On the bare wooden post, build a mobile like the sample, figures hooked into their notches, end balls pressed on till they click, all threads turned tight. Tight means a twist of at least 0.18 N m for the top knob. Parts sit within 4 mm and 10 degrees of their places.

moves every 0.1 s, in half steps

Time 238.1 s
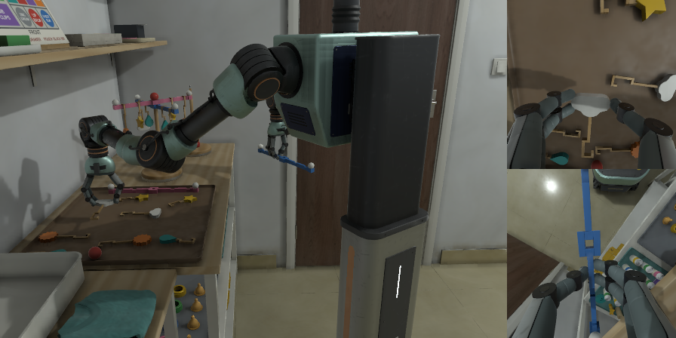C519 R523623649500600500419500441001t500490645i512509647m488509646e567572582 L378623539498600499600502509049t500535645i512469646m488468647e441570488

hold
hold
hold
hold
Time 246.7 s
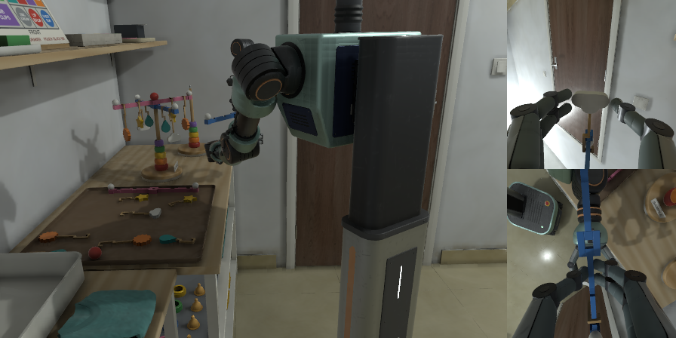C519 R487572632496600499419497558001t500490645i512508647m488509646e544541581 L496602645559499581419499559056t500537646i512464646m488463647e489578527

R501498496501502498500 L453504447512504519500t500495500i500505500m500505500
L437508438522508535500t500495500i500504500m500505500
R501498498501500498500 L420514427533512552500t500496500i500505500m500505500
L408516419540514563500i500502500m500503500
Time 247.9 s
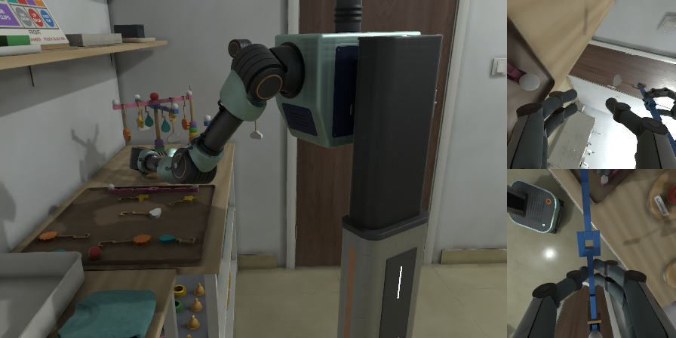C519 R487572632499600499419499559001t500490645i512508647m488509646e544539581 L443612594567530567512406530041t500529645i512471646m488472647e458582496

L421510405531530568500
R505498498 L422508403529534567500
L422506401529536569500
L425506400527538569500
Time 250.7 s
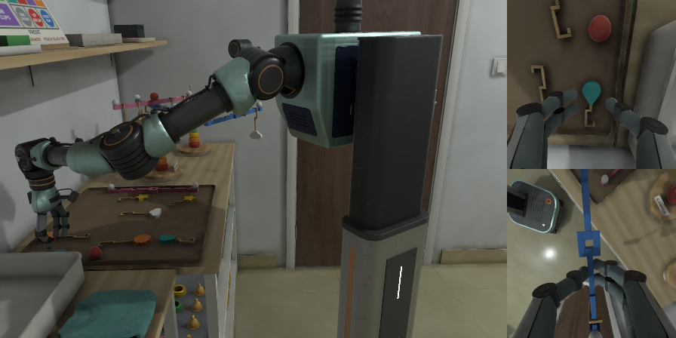C519 R487572632499600499419499559001t500490645i512508647m488509646e544539581 L364627484500600501499501400041t500529645i512471646m488472647e435556448

L506526500502500501500
L506532500
L507530498
L504526499
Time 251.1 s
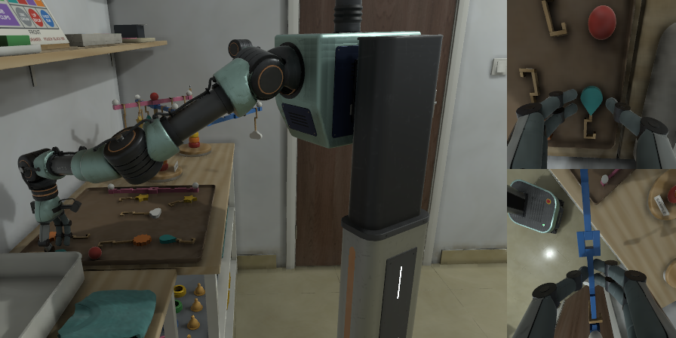C519 R487572632499600499419499559001t500490645i512508647m488509646e544539581 L365634484500600502499502400041t500529645i512471646m488472647e436560450

L504522499
L504514499
L504506499
hold
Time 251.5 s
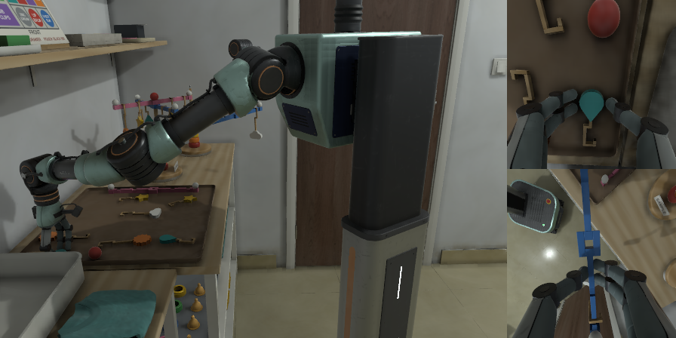C519 R487572632499600499419499559001t500490645i512508647m488509646e544539581 L365637484500600502499502400041t500529645i512471646m488472647e437561452

hold
hold
Lt500492500i500508500m500505500
Lt500490500i500510500
Lt500495500i500504500m500505500
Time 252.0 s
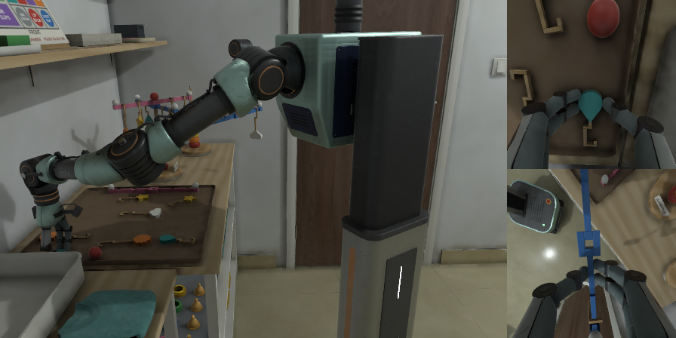C519 R487572632499600499419499559001t500490645i512508647m488509646e544539581 L365637484500600502499502400031t500524646i512477647m488476647e437561452

Lt500501500m500505500
Lt500499500i500501500m500501500
Lt500495499i500504499m500502499
Lt500491498i500506499m500504499
Lt500490497m500505498
L503498499t500492498
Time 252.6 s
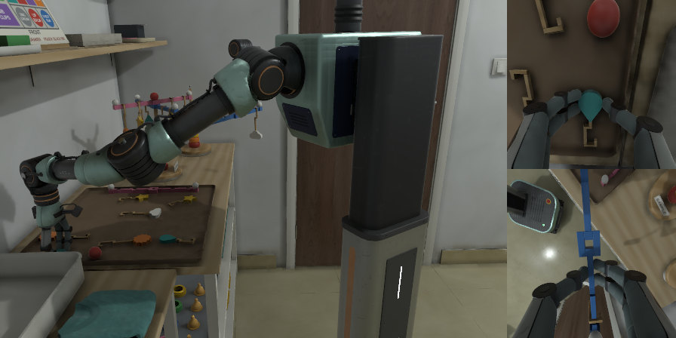C519 R487572632499600499419499559001t500490645i512508647m488509646e544539581 L365637484500600502499502400029t500523645i512478647m488477646e437561452

L504494499t500492498i500506499
L504480499i500506498
L503460497i500507498m500506499
L505444504
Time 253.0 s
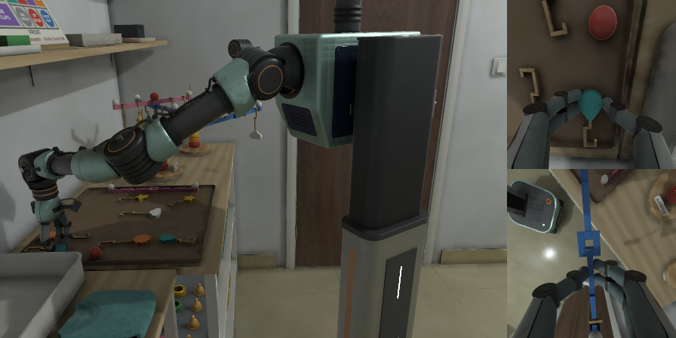C519 R487572632499600499419499559001t500490645i512508647m488509646e544539581 L365632484500600502499502400028t500523645i512478647m488477646e436559449

L508438513502500501500
L511444540508504503500
L517458572511508504500
L522470601517512506500
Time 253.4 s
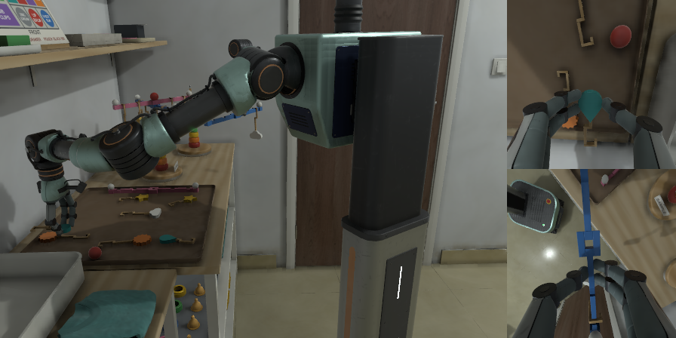C519 R487572632499600499419499559001t500490645i512508647m488509646e544539581 L367622496498600508495508400028t500523645i512478647m488477647e435556447

L524480614520516509500
L527484624521518514500
L528488620522518516500
L528490620522520521500
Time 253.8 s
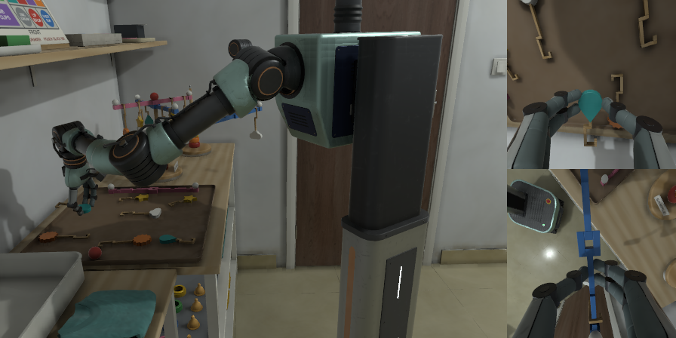C519 R487572632499600499419499559001t500490645i512508647m488509646e544539581 L371619522490597524480522404028t500523645i512478647m488477647e437563454

L529490623525520526500
L530490621525520530500
L532492619526520535500
L535490618528518540500
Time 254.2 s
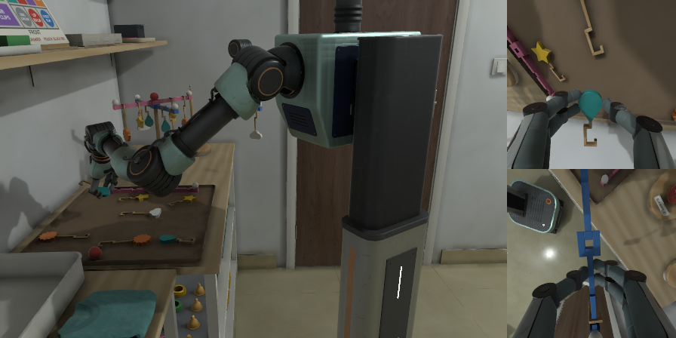C519 R487572632499600499419499559001t500490645i512508647m488509646e544539581 L377618549473586543460531414028t500523645i512478647m488477647e443573462

L536486608530514540500
L535482588528510535500
L527484556520506526500
L515488529512502515500
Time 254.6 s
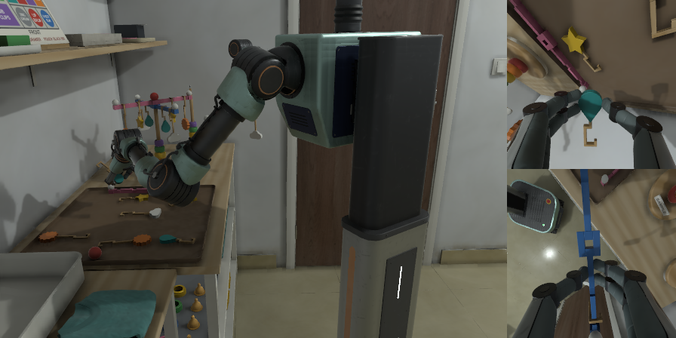C519 R487572632499600499419499559001t500490645i512508647m488509646e544539581 L382614566459569559447534422028t500523645i512478647m488477647e451582466

L507494509
L502496501502500501500
L503498499502500501500
L503498499
